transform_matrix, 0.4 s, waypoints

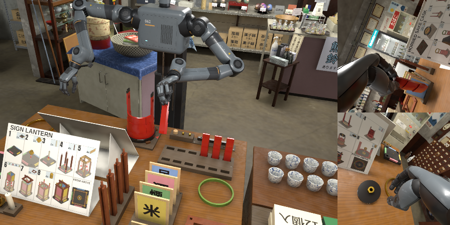R 495 -372 208, 0 0 -100, 94 -34 0, 17, tips 17 30 123, 25 64 125, 6 63 125, -13 40 67. L 548 213 306, 59 34 -73, -80 36 -48, 2, tips 17 -36 123, 24 -54 125, 6 -54 124, -14 -43 56. Base. Camera 1619 616 938, -81 -29 -51, -36 93 4
right matrix: 0.338 0.941 0.002 0.495 0.941 -0.338 -0.004 -0.372 -0.003 0.004 -1.000 0.208; gripper: 0.017; thumb: 0.017 0.030 0.123; index: 0.025 0.064 0.125; middle: 0.006 0.063 0.125; ring: -0.013 0.040 0.067
left matrix: -0.104 -0.801 0.590 0.548 -0.866 0.365 0.342 0.213 -0.489 -0.475 -0.731 0.306; gripper: 0.002; thumb: 0.017 -0.036 0.123; index: 0.024 -0.054 0.125; middle: 0.006 -0.054 0.124; ring: -0.014 -0.043 0.056
base: 0.000 0.000 0.000

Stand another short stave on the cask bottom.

right matrix: 0.338 0.941 0.003 0.495 0.941 -0.338 -0.004 -0.372 -0.003 0.004 -1.000 0.208
left matrix: -0.201 -0.734 0.649 0.476 -0.813 0.494 0.307 0.082 -0.546 -0.466 -0.697 0.325; gripper: 0.000; thumb: 0.021 -0.065 0.110; index: 0.023 -0.038 0.118; middle: 0.006 -0.043 0.117; ring: -0.013 -0.043 0.056
